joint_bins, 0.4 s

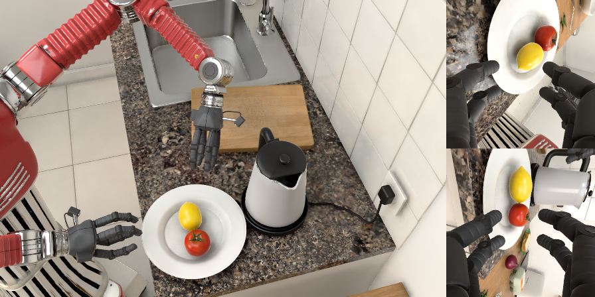R joints 135 8 -142 130 -15 -49 147, 484 87 93, 60 72 -36, 20 30 93, 43, tips 18 -30 147, 18 29 147, -18 29 147, -18 -29 147. L joints -33 114 29 95 -27 56 -75, 532 336 115, 23 -68 -70, 21 -66 72, 51, tips 18 34 147, 18 -34 147, -18 -34 147, -18 34 147. Torso joints 383. Camera 933 -245 1107, -31 52 -80, 86 50 0

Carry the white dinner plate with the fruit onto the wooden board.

101 138 138 129 123 100 111 87 128 128 128 128 128 128 128 128 128 128 128 128 108 125 134 130 139 112 115 103 128 128 128 128 128 128 128 128 128 128 128 128 128
